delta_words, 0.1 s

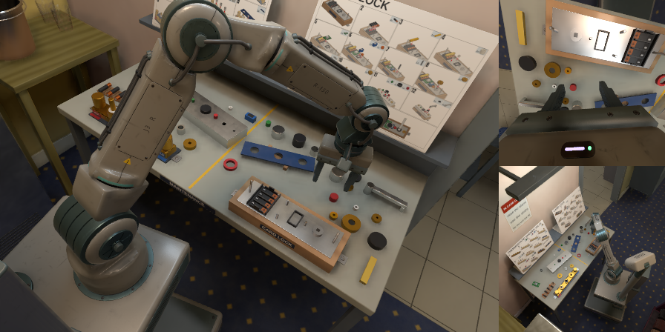R 267 610 511, -1 100 0, -95 -1 31, 66. Base. Camera 745, 8 75 66, 99 -11 0

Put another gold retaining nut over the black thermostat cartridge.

R right 57 down 11 near 25 ccw 23 B500500500
